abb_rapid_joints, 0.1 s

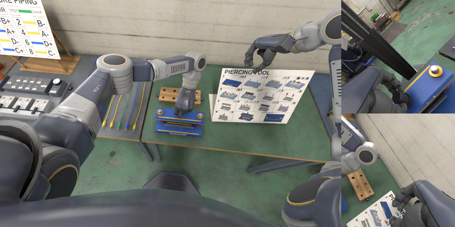R joints 51 66 -52 101 66 -92 3, 514 -221 394, 0 0 -100, 87 50 0, 17, tips 15 31 125, 23 63 125, 6 63 125, -10 40 66, -21 39 60. L joints -5 71 -94 41 103 -102 -143, 439 8 154, 0 -1 -100, 99 -17 0, 18, tips 15 -30 124, 24 -63 125, 6 -62 125, -10 -43 56, -22 -42 51. Torso joints 781. Base. Head 8 62. Camera 100 6 763, 46 7 -88, 14 -99 0
T_ROB_R: MoveAbsJ [51.3,66.3,-52.2,100.5,66.0,-91.7,2.7], vmax, fine, tool0;
T_ROB_R: g_MoveTo 17.0;
T_ROB_R: Set_thumb [15.1,31.0,124.6];
T_ROB_R: Set_index [23.5,62.9,125.5];
T_ROB_R: Set_middle [6.4,63.1,124.9];
T_ROB_R: Set_ring [-9.8,40.4,65.9];
T_ROB_R: Set_little [-21.2,38.9,59.6];
T_ROB_L: MoveAbsJ [-5.2,71.3,-94.4,40.6,103.4,-102.3,-143.1], vmax, fine, tool0;
T_ROB_L: g_MoveTo 17.6;
T_ROB_L: Set_thumb [15.2,-29.9,124.0];
T_ROB_L: Set_index [23.8,-62.8,124.8];
T_ROB_L: Set_middle [5.8,-62.3,124.7];
T_ROB_L: Set_ring [-10.0,-43.3,55.5];
T_ROB_L: Set_little [-22.0,-42.0,50.6];
Set_torso [781.2];
Set_base [0.0,0.0,0.0];
Set_head [8.0,61.9];

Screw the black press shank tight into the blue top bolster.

T_ROB_R: MoveAbsJ [51.2,66.2,-52.3,100.7,66.0,-91.7,2.8], vmax, fine, tool0;
T_ROB_R: g_MoveTo 17.1;
T_ROB_R: Set_thumb [15.2,31.1,124.8];
T_ROB_R: Set_index [23.6,62.3,125.6];
T_ROB_R: Set_middle [6.4,63.3,125.0];
T_ROB_R: Set_ring [-10.2,40.4,65.8];
T_ROB_R: Set_little [-21.0,38.8,60.0];
T_ROB_L: MoveAbsJ [-10.1,73.0,-99.0,40.1,99.5,-105.5,-157.5], vmax, fine, tool0;
T_ROB_L: g_MoveTo 2.6;
T_ROB_L: Set_thumb [15.3,-41.9,120.6];
T_ROB_L: Set_index [23.2,-57.2,123.4];
T_ROB_L: Set_middle [5.9,-58.0,122.7];
T_ROB_L: Set_ring [-10.4,-42.7,55.8];
T_ROB_L: Set_little [-21.4,-41.6,50.9];
Set_base [0.0,-0.1,0.0];
